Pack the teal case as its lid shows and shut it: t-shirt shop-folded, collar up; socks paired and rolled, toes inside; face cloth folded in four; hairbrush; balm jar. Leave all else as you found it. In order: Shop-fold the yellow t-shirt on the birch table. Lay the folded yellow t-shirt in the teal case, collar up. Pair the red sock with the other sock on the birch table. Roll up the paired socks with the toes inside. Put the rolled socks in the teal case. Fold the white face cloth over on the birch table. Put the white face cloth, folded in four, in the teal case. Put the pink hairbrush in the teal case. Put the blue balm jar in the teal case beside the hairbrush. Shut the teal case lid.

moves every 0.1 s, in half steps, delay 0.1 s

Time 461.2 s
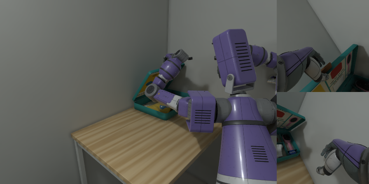C518 R640568545506597525523475594041t515519624i521575626m504575625r487576622e703545489 L560557581487580559526560424033t515477624i521429626m504429625r487428622e525587510

Lt499499499
hold
R500498500
R500494500e501506507 L500502500
R500488500e500512513
R498484499e497508514 L499502502e495494493
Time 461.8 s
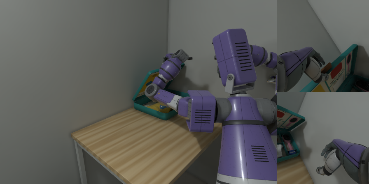C518 R641567545506597525523474594041t515519624i521575626m504575625r487576622e703545489 L560557581487580559526560424033t515477624i521429626m504429625r487428622e525587510

R498482499e496502512 Lt499500501e494492490
R500474500501500498500e496496512 Le492490489
R500472500e497494510 Le491488487
R500468500e496488509 Le489486486
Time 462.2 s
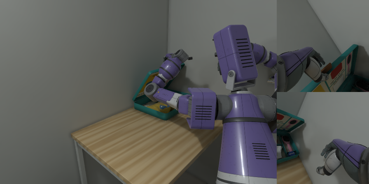C518 R640561544506597525522474594041t515519624i521575626m504575625r487576622e702545493 L560557582487580559526560425033t515477625i521429626m504429625r487428622e523584508

R500466500500500500500e495486506 Le490486484
R500462500e495482506 L499504502e490484484
R499460502e493480505 Le488482483
R499458502e491480504 Le490482484
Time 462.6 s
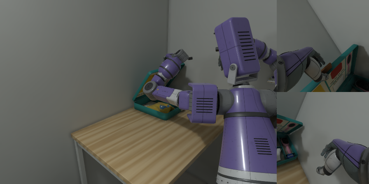C518 R641553544506597525522474594041t515519624i521575626m504575625r487576622e701543494 L560557581487580559526560424033t515477625i521429626m504429625r487428622e521581505

R499456502e490480506 Le492484485
R499456502e491476504 Le492482485
R497460501e494476504 Le492482485
R500460500e494478504 Lt499500499e492480485
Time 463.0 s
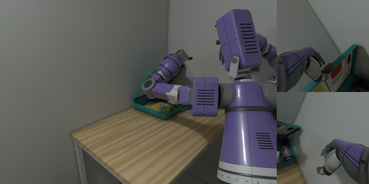C518 R640544544506597525522474594041t515519624i521575626m504575625r487576622e699538495 L560557581487580559526560424033t515477625i521429626m504429625r487428622e519577502

R502460501e494478504 Le490478484
R499464502e494480504 Le492480485
R497466501e494480504 Le494480486
R499466502e494480504 L499500502e495478484
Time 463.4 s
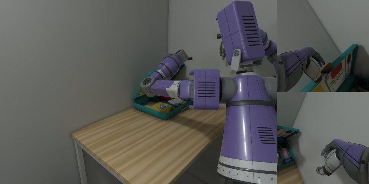C518 R641536544506597525522474594041t515519624i521575626m504575625r487576622e697533495 L560557582487580559526560424033t515477624i521429626m504429625r487428622e518573499

R499472502e496480503 Le493474483
R500474500e496482503 Le493474483
R500480500
R499484502e497490501 L500500500t499499501e496488494
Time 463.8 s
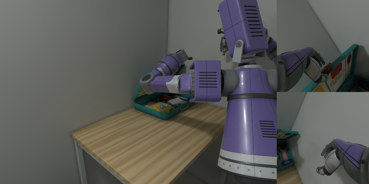C518 R641529544506597525522474594041t515519624i521575626m504575625r487576622e695528496 L560557582487580559526560424034t515478624i521429626m504429625r487428622e516568495

R499490502 Le498490495
R499490502
hold
R500500500
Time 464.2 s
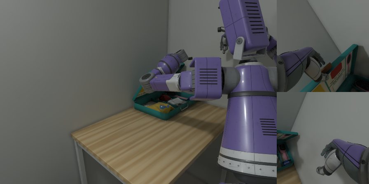C518 R641528545506597525522474594041t515519624i521575626m504575625r487576622e695526496 L560557581487580559526560424034t515478625i521429626m504429625r487428622e516566494

hold
hold
L504504496502504501500t500499499m500499500
L511510487504506502500
L513514482505508503500
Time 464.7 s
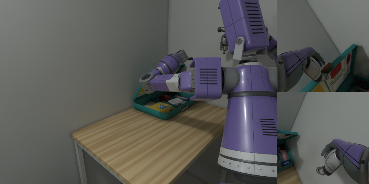C518 R641528545506597525522474594041t515519624i521575626m504575625r487576622e695527496 L561558581488579560524561424034t515477624i521429626m504429626r487428622e516566494

L515514483505508503500r500499500
L515518483504508502500t499500500
L515520483504508502500t499501500i500499500m500499500
L516522481505510503500
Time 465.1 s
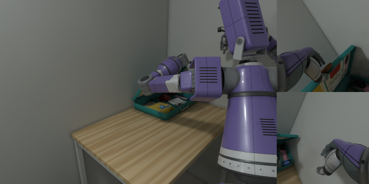C518 R641528545506597525522474594041t515519624i521575626m504575625r487576622e695527496 L564562577490577563518564425034t515478624i521428626m504428626r487427622e513568490

L520526479506510501500t499501500r500499500
L521530477506512501500t499501500
L521532477507512504500t499502500i500499500m500499500r500499500
L521534477507512504500
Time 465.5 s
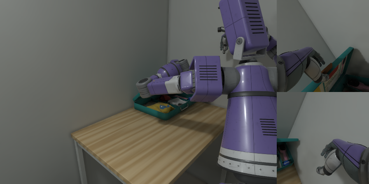C518 R641528545506597525522474594041t515519624i521575626m504575625r487576622e695527496 L569568572495573568511568428037t516480624i521427626m504427626r487427622e510571486

L521538477508510502500t498502500i500498500m500498500r500499500
L520540479508508502500e491512482
L521542479508508502500t498502500i500498500r500498500
L520544479508506502500t497501500m500499500
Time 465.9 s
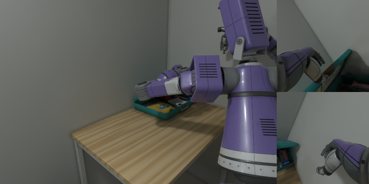C518 R641528545506597525522474594041t515519624i521575626m504575625r487576622e695527496 L574576567498569572505572431041t516482624i521425626m504425626r487425622e508574482

L520548479508506502500t497502500i500499500m500498500r500498500
L518548482508508502500
L517548484506506501500t497502500i500499500r500498500
L516550486505504503500
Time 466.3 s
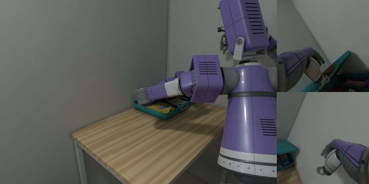C518 R641528545506597525522474594041t515519624i521575626m504575625r487576622e695527496 L578585563501565576502576435045t515484624i521424626m504424626r487423622e508579479

L515548487504502502500i500498500m500499500
L512544490502502501500t498500500e506516492
L509542491502502501500i500498500m500498500r500499500e505514494
L508538493e505516494
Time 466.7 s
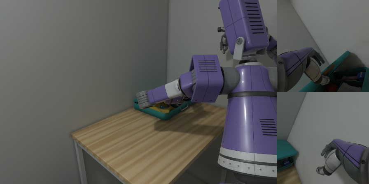C518 R641528545506597525522474594041t515519624i521575626m504575625r487576622e695526496 L581595560502563578500578437049t514486624i521422626m504422626r487422622e510585476

L508538493502502501500r500498500e508518493
L507534495t499499500r500499500e506516492
L505532494502500501500i500499500r500499500e507516495
L504528497t500499500
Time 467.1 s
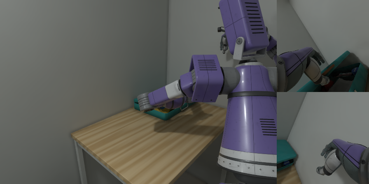C518 R640528545506597525522474594041t515519624i521575626m504575625r487576622e695526496 L583602558502562578499578438050t514487625i521422626m504421626r487421622e511588475

L504526497t500498500
L504526496t501498500
L504522497
L503514499t501497500
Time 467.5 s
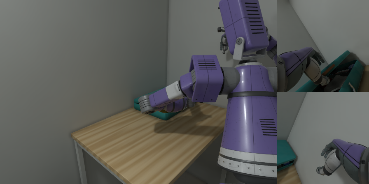C518 R640528545506597525522474594041t515519624i521575626m504575625r487576622e695527496 L583609557502562579499579438051t514487624i521421626m504421626r487420622e513591474

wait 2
Lt501497500
L500500500t502498500i500499500m500498500r500499500
L500504500
L500508500
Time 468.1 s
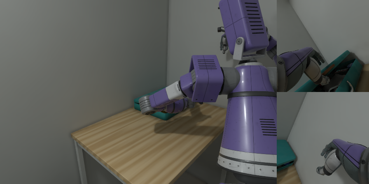C518 R640528545506597525522474594041t515519624i521575626m504575625r487576622e695527496 L583609557502562579499579438051t515486624i521420626m504420626r487420622e513591473

L503514499
L504518496
L504520496
L504522497
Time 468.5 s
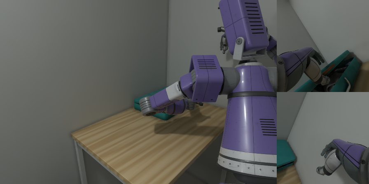C518 R640528545506597525522474594041t515519624i521575626m504575625r487576622e695527496 L584613557502562579499579438052t515486624i521420626m504419626r487420622e514593473

L503522499
L501522498
L500522500
L500520500t500499500
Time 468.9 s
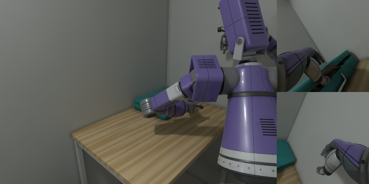C518 R640528545506597525522474594041t515519624i521575626m504575625r487576622e695527496 L584618556502562579499579438052t516486625i521420626m504419626r487420622e515595471

L500516500e503500504
L500514500
L500510500
L503508499t500499500
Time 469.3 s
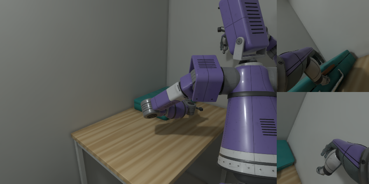C518 R640528545506597525522474594041t515519624i521575626m504575625r487576622e695527496 L584621556502562579499579438052t515487624i521420626m504419626r487420622e516596472

Lt500499499
Lt500499499
hold
Lt499501501
hold
L498500499493500501500
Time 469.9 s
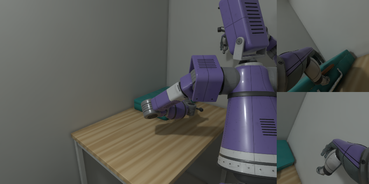C518 R640528545506597525522474594041t515519624i521575626m504575625r487576622e695527496 L585622556502562579499579438052t515487624i521420626m504419626r487420622e516596472

L498500499484500501500
L499500497479500501500
L499500497479500501500
L501502498484500501500
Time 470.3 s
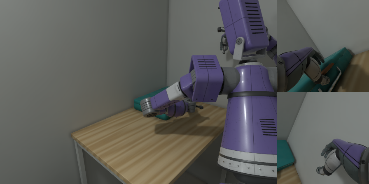C518 R641528545506597525522474594041t515519624i521575626m504575625r487576622e695527496 L584622555501572570498570428052t515487625i521420626m504419626r487420622e515594473

L501504498488500501500
L500504500491500500500
L500502500494500499500
L500502500
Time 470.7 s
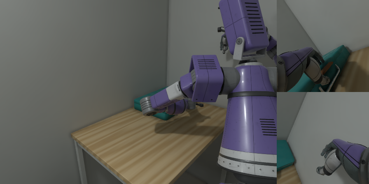C518 R641528545506597525522474594041t515519624i521575626m504575625r487576622e695527496 L584623555501576565498565424052t515487625i521420626m504419626r487420622e514593474

hold
hold
L500504500496500500500m501501500
L500506500493500501500m501502499
L500506500491500500500
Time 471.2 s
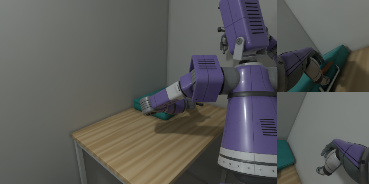C518 R640528545506597525522474594041t515519624i521575626m504575625r487576622e695527496 L584623555501577563498563423053t515487625i521419626m504418626r487420622e514593474

L500508500
Lm500504500
Li499502499
L500508500496500500500m500505500
hold
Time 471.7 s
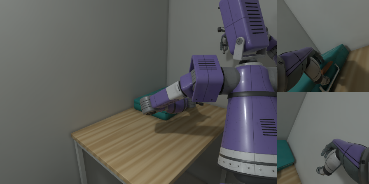C518 R641528545506597525522474594041t515519624i521575626m504575625r487576622e695527496 L584623555501579562498562421054t515487625i521419625m504417625r487420622e514592474

Lm500506500
hold
Rt500498500i500502500m500502500r500502500 Lm500507500
Rt500497500i500503500m500503500r500503500 L502502501500502500500i500502501
Ri500502500m500502500r500502500 L504496497i501502501m500508500
Rt500495500i500504500m500504500r500505500 L508492488500500500500
